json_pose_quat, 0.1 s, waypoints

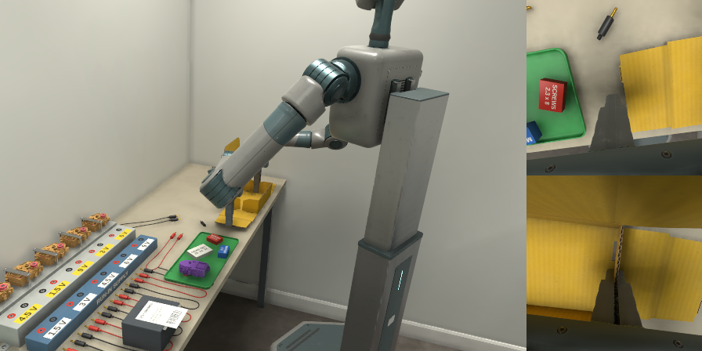R 620 -94 19, -2 4 -100, 46 -89 -4, 2. L 435 248 39, 0 0 -100, 46 -89 -1, 0. Base. Camera -668 1283 860, 62 -69 -38, -72 -69 7
{"right": {"position": [0.620, -0.094, 0.019], "rotation": [0.020, -0.972, -0.234, 0.005], "gripper": 0.002}, "left": {"position": [0.435, 0.248, 0.039], "rotation": [0.002, -0.971, -0.239, 0.001], "gripper": 0.000}, "base": [0.000, 0.000, 0.000]}

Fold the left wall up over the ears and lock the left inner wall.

{"right": {"position": [0.620, -0.094, 0.008], "rotation": [0.024, -0.972, -0.234, 0.008], "gripper": 0.000}, "left": {"position": [0.436, 0.247, 0.020], "rotation": [0.003, -0.971, -0.239, 0.000]}, "base": [0.000, 0.000, 0.001]}
